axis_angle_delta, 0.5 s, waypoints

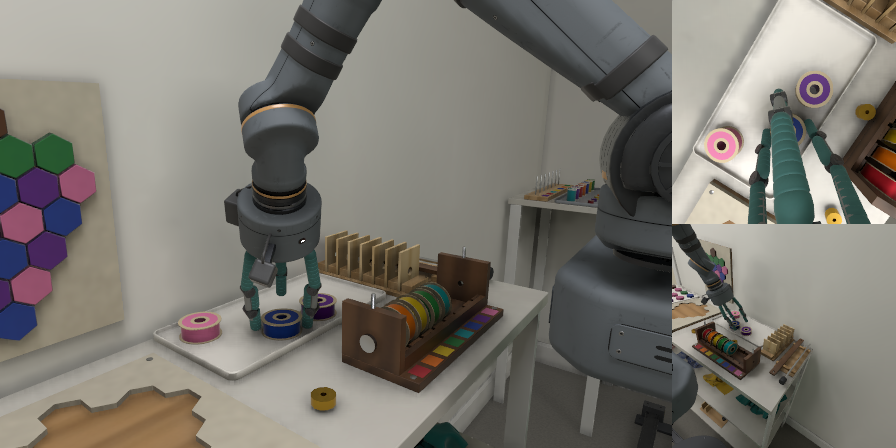R 514 160 30, 32 -30 -90, -29 -93 21, 68. Base. Camera 53 609 308, 61 -76 -23, -78 -63 0

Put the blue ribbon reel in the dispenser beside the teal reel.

position: -0.1 -0.2 0.8; rotation: 0.68 0.19 -0.71 0.3; gripper: 6.3
